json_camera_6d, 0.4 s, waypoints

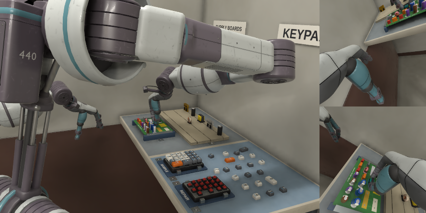R -21 63 1302, -2 95 32, -27 -32 91, 5, tips 22 41 153, 24 76 155, 9 55 78. L -341 117 1334, 0 93 37, -57 30 -76, 119, tips 21 14 152, 30 -130 154, 6 -130 154. Base. Camera 528, 2 -95 -32
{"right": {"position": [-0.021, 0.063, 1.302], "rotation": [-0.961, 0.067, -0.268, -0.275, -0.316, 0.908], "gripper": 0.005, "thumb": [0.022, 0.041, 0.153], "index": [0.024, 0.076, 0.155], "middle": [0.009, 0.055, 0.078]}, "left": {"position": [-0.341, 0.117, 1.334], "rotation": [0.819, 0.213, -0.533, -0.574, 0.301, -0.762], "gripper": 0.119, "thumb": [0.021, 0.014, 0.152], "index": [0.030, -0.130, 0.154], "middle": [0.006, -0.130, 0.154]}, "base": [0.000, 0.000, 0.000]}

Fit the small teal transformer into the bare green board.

{"right": {"position": [-0.021, 0.066, 1.303], "rotation": [-0.961, 0.067, -0.268, -0.275, -0.316, 0.908], "gripper": 0.006, "thumb": [0.022, 0.040, 0.153], "index": [0.024, 0.077, 0.155], "middle": [0.009, 0.055, 0.078]}, "left": {"position": [-0.341, 0.117, 1.334], "rotation": [0.819, 0.213, -0.533, -0.574, 0.301, -0.762], "gripper": 0.119, "thumb": [0.021, 0.013, 0.152], "index": [0.030, -0.130, 0.154], "middle": [0.006, -0.130, 0.154]}, "base": [0.000, 0.000, 0.000]}
